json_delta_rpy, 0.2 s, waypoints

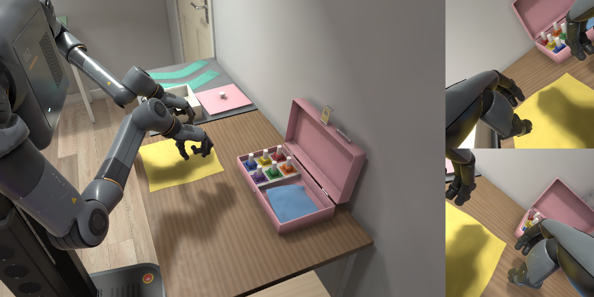R 415 112 122, 2 2 -100, 98 18 2, 36, tips 17 20 123, 26 73 124, 6 73 124, -13 40 66. L 388 273 125, 3 -3 -100, -99 -16 -2, 36, tips 17 -21 124, 26 -73 124, 6 -73 124, -13 -40 67. Base. Camera 378 -701 793, 12 77 -63, 98 -20 -5

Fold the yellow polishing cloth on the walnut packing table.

{"right": {"position": {"x": -27.2, "y": 26.3, "z": -33.8}, "rotation": {"roll": -1.2, "pitch": 1.3, "yaw": -0.3}, "thumb": {"thumb_x": 0.0, "thumb_y": -0.2, "thumb_z": -0.1}, "index": {"index_x": 0.1, "index_y": 0.6, "index_z": 0.6}, "ring": {"ring_x": -0.4, "ring_y": 0.0, "ring_z": 0.1}}, "left": {"position": {"x": -29.4, "y": 39.6, "z": -32.8}, "rotation": {"roll": 1.3, "pitch": 2.3, "yaw": 1.1}, "thumb": {"thumb_x": -0.1, "thumb_y": -0.1, "thumb_z": 0.0}, "index": {"index_x": 0.0, "index_y": 0.1, "index_z": 0.1}, "middle": {"middle_x": 0.0, "middle_y": 0.2, "middle_z": -0.1}, "ring": {"ring_x": -0.2, "ring_y": -0.6, "ring_z": -0.4}}}
